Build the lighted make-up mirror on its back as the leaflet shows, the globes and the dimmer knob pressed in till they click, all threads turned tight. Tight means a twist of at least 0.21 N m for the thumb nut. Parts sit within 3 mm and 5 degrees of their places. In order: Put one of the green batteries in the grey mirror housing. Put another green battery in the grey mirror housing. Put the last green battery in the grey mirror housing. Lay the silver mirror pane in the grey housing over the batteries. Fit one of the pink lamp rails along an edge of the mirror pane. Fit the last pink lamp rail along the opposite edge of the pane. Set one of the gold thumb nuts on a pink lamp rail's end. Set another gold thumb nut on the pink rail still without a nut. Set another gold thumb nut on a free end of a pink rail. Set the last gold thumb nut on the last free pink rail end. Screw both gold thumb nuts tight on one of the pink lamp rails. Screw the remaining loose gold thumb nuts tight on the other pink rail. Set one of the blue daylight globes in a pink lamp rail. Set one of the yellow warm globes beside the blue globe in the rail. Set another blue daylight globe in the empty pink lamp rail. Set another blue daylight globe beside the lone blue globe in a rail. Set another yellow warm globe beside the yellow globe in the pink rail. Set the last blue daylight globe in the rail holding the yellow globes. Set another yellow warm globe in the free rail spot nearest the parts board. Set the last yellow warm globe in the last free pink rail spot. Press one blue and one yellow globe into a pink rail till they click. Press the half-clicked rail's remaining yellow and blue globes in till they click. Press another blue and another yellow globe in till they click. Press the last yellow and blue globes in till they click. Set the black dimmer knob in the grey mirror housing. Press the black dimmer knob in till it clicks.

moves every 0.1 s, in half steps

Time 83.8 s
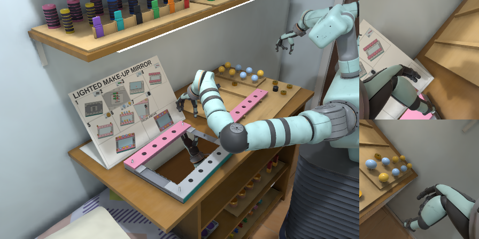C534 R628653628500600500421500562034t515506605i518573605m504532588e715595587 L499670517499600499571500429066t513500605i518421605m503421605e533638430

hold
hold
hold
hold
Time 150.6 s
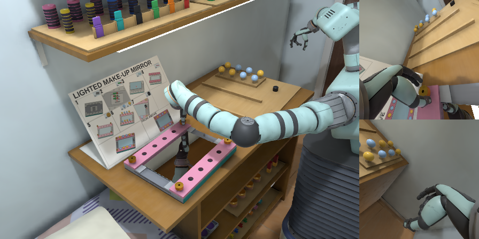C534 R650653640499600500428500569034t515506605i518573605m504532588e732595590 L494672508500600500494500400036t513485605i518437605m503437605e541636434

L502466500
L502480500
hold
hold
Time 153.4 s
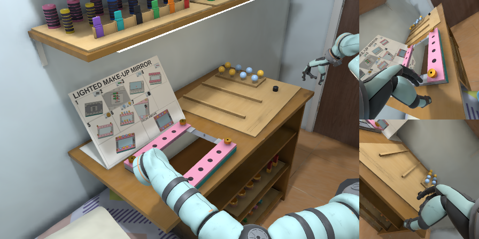C534 R634654544500600499427500568034t515506605i518573605m504532588e716595495 L479668411500600500495500400036t513485605i518437605m503437605e527635337

hold
hold
hold
hold
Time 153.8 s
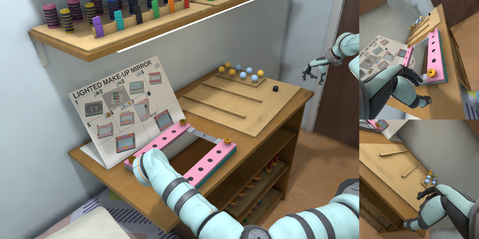C534 R634653543499600500427500568034t515506605i518573605m504532588e717595495 L479668410500600501495501400036t513485605i518437605m503437605e527635336

hold
R484500485500488500500t498505500i500495500m499532517 L507496503500478500500i500499500m500499500
R460502468500472500500 L509496504500454500500
R435506449500456500500t498505500i500495500 L510494506500440500500
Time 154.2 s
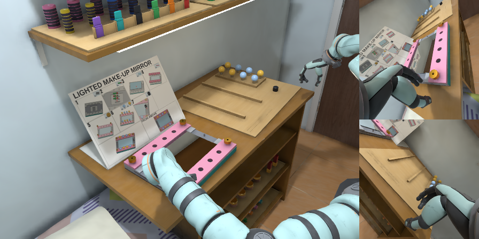C534 R627654539500600500418500557041t513509605i518569605m504557604e716597498 L480668411500600500518500402036t513485605i518436605m503436605e528633333

R416510435500444502500t499504500i500495500m500512503 L510496510500432500500
R406512429500436502500t500504500i500496500 L513496511500430500500
R401512426498434500500t500499500i500499500 L513494511500430500500
R399510426498434500500t500504500i500497500m500499500e395632600 L512494509500428500500
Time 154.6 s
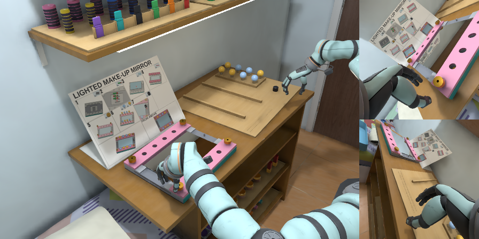C534 R606657524501600499401501512040t513512605i518565605m504564605e705616518 L482667413500600499566499425037t513485605i518436605m503436605e530628329

R399510426500434502500t500502500i500499500m500501500 L512496509502426500500
R400510422500434502500t500506499i500496499m500498499 L512496509502428500500
R400510420500434502500t500501500i501500500m500501500 L512494509500428500500
R400512422500434502500i500501500 L510494508500426500500
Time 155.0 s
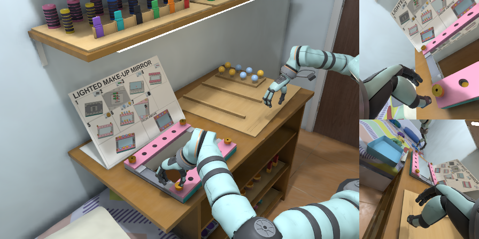C534 R583660508501600500408501461035t513516604i518563605m504563605e676637530 L485667416500600500596500472037t513485605i518436605m503436605e528627335

R400512422498434502500 L512494509500428500500
R401512424498434502500 L512496509500428500500
R401512424500434502500 L512496510500426500500
R401510424500434502500 L513496511500426500500
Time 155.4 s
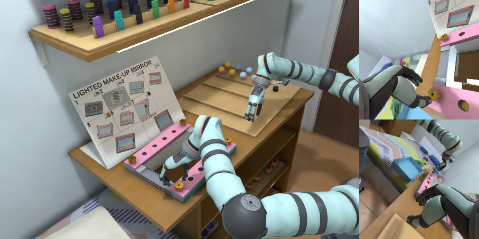C534 R562663494501600500434500425037t513515605i518564605m504564605e642644525 L487667418500600500598500520037t513485605i518436605m503436605e524625348

R403510425500436502500 L513496511500430500500
R406512427500438502500 L512500508500444500500
R411512434500442502500 L509504504500460500500e501476549
R438512451500458502500 L507502503500478500500e503478532
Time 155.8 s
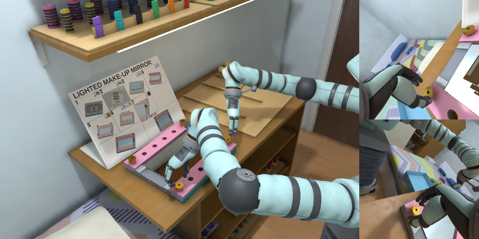C534 R538666477501600500482500402037t513515605i518564605m504564605e612641504 L488668420500600500579500561037t513485605i518436605m503436605e524619360

R466512469500476502500 L506498501500492500500
R487508489500490502500
R498502500500498502500
L502496502
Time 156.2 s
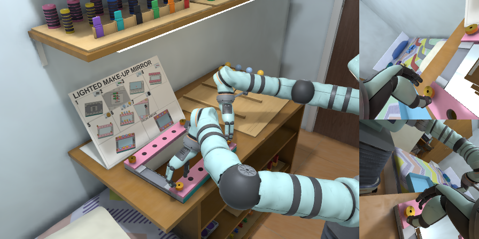C534 R535668474500600500490500401037t513515605i518564605m504564605e605639495 L489668420500600500578500562037t513485605i518436605m503436605e525618361

hold
R504496499
hold
hold
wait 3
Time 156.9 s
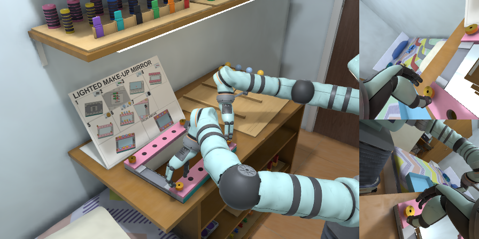C534 R534668474500600500489500401037t513515605i518564605m504564605e605639495 L489668420500600500578500562037t513485605i518436605m503436605e525618361

R509498502
hold
hold
R506496501
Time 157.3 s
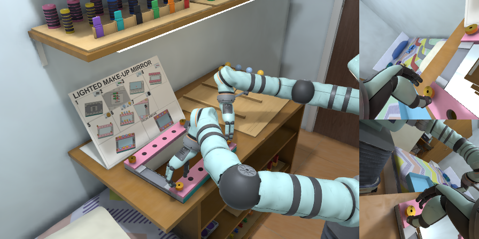C534 R535668475500600500489500401037t513515605i518564605m504564605e606639495 L489668420500600500578500562037t513485605i518436605m503436605e525618361

hold
hold
R503506497 L504504499500498500500
R503520493 L505518497
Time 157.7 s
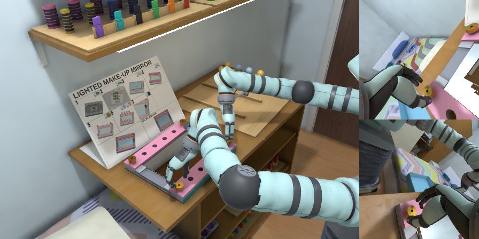C534 R535670474500600500489500401037t513515605i518564605m504564605e606640496 L489669420500600500578500563037t513485605i518436605m503436605e524618361

R503526493 L503526497
R503526497 L502524500
R506516499 L504516499
R506506501 L504506499
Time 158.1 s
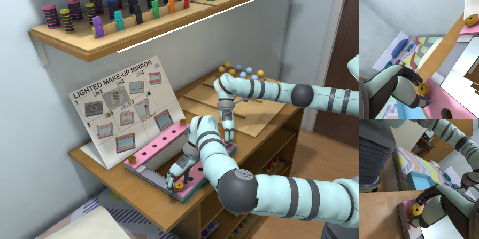C534 R535675474500600500489500401037t513515605i518564605m504564605e606643496 L489675419500600500578500563037t513485605i518436605m503436605e524621361

hold
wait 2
Rt500503500i500497500m500497500 Lt500496500i500503500m500503500
Rt500505500i500495500m500495500 Lt500494500i500504500m500505500
Rt500505500m500495500 Li500504500m500505500
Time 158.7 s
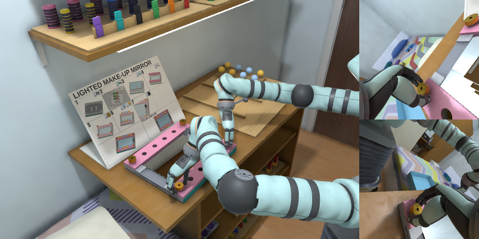C534 R535675474500600500489500401031t513518605i518561605m504561605e606643496 L489675419500600500578500563030t513481605i518439605m503439605e524621361

Rt500505500i500495500m500495500 Lt500495500i500504500m500505500
Rt500504500i500496500m500495500 Li500504500m500505500
Rt500502500i500499500m500499500 Lt500497500i500504500
Rt500507498i500497499m500498499 Lt500496499i500501500m500500499
Rt501513496i500493498m500497498 Lt501490497i500505499m500501499
Rt501515495i500491497m500496498 Lt501484495i499508497m500503498
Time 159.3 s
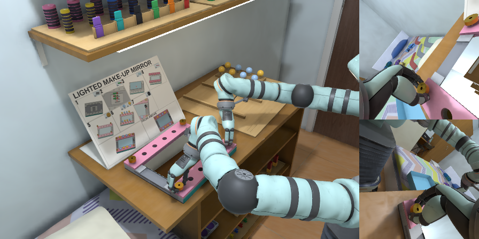C534 R535675474500600500489500401023t513522604i517557605m504557605e606643496 L489675419500600500578500563023t513479605i518442605m503443605e524621361

Rt501514496i500493498
R503496497498508500500t501514496i500492498m500494498 L502496500500508500500t502485496i499510498m500505499
R503496497500540500500 L502496500500542500500i500510498
R503496497500572500500i499492498m500494499 L504496499500574500500
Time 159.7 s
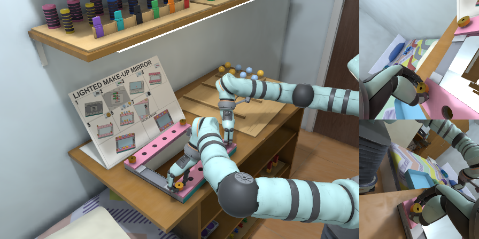C534 R535675474501600500476500403021t513523604i518555604m503557605e609645500 L489675419500600500586500551021t513477604i517442605m503444605e524622358

R503496497500584502500m500495499 L504496499500586500500
R502496500500586502500 L502496502500590500500
R502496500498586500500 L502496502502590500500
R502496500498586500500 L502496502502590500500
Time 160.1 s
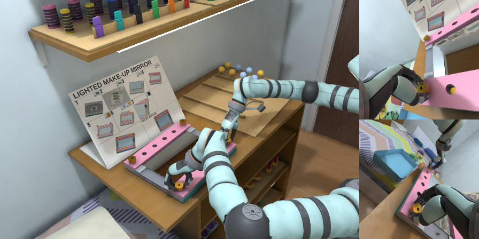C534 R535675473500600501421501438021t513523604i518555605m503557605e620647511 L489675419500600500599500486021t513477604i518442605m503444605e526627342

R502496502498588500500 L502496502500590500500
R502496502498588500500 L504496501500590500500e516498462
R500496502500586500500 L504496501502590500500
R502496502500588500500 L505496503502590500500
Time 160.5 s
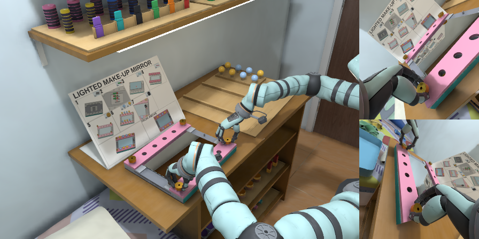C534 R534675473500600500400500500020t513524604i518556605m503557605e621640513 L489675419500600499568499426021t513477604i518442605m503444605e529627332

R502496502500588500500 L503496503500590500500
R503498503500588500500 L503496503500590502500
R503496503500588500500 L505496503500590502500
R503496503502588498500 L505496503500592500500
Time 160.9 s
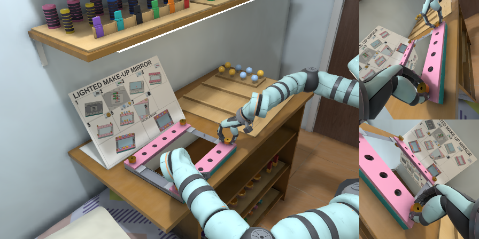C534 R534675473499600500422500562021t514524604i518556605m503557605e613632505 L488675419500600500506500400021t513477604i518443605m503445605e528632334

R505496503502588498500 L505496503500592500500
R505496503500588500500 L507496503500592500500t500485496
R505496503500588500500t499513497m501494498 L507496503498592500500
R505496503500578500500 L507496503498582500500
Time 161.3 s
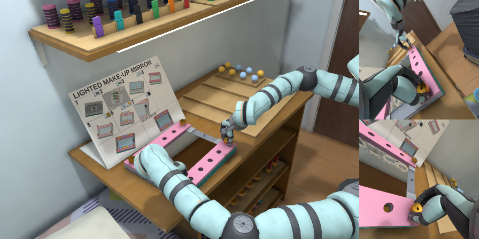C534 R534675474500600500478500598021t514523604i518556605m503557605e604623490 L488675419500600501441501420021t513477604i518443605m503445605e523638350

R506496501500546500500 L507496503498550502500
Lt500486496i500508498m501503499
Lt500487496
Li499507498m500502499
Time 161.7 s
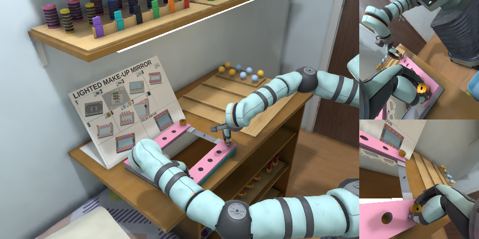C534 R534675474500600500498500600021t514523604i518555605m504556605e601621484 L488675419500600501425501434021t513478605i518443605m503445605e522639357

Rt499510497i500494499m500496499 Lt500491498i499505499
R506496499500496498500t500503500i500498500m500499500 L506496501498496500500t500497500i500501500m500501500
R506496501500484498500t500499500i500501500m500501500 L506496501498484500500t500501500i500499500m500499500
R506498499498452500500t500499500i500501500m500501500 L506496501498450500500i500498500m500498500
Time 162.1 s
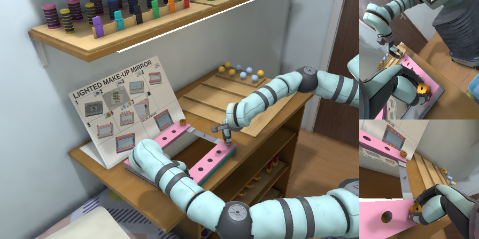C534 R534675474500600501493499600023t514521605i518556605m504557605e602621485 L489675420500600501429501430023t513480605i518443605m503445605e522639355

R506498499498422500500t499499500i500502500m500502500 L504496501498416500500t500501500i500497500m500497500
R508498498500406500500t499498500i500502500m500503500e539556581 L504496499498398500500t501501500i500497500m500497500
R506496499500400500500t499497500i500503500m500503500 L504496499500392500500t501502500i500497500m500496500
R504496499498400500500i499503500 L502498500500392500500i500499500
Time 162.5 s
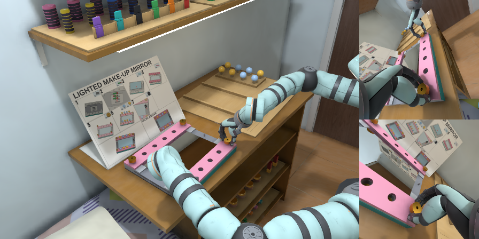C534 R534675474500600501433500574028t514519605i518560605m504560605e611630502 L489675420500600499493499400029t513482605i518440605m503441605e527635337

R504498499498400500500 L502498498500392500500t501502500
R504498501500398500500 L504498499500392502500m500499500
R504498501500398500500i500499500m500501500 L504496501500392502500t500500499i500499500m500499500
R504498501498400500500i501500500 L504496501502390500500
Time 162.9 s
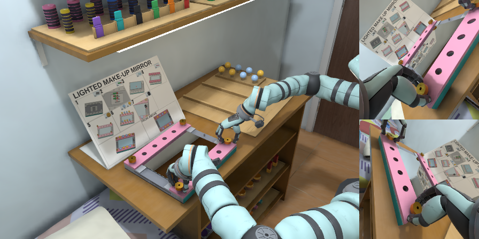C534 R535675473500600501400500505031t513518605i517561605m504561605e620641512 L489675419500600499569499428032t513483605i518439605m503439605e529628332

R504498501498400500500 L502496500500390500500t499500500
R502496502498400500500 L502496500498390502500
R502496502498400500500 L502496500498390502500
R504496501498400500500m499500500 L502496502498392500500
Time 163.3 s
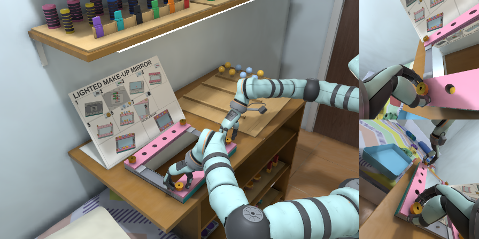C534 R535675474500600500424500435031t513517605i518561605m504562605e619647510 L489675419501600501600499504032t513483605i518438605m503439605e525628345

R504498501500404500500 L504494501498396500500e486474600
R504496499500424502500t499500500 L504494499496418501500
R503494497500444502500 L504494499496440501500
R504496499500452500500 L507496503498450498500e511442567
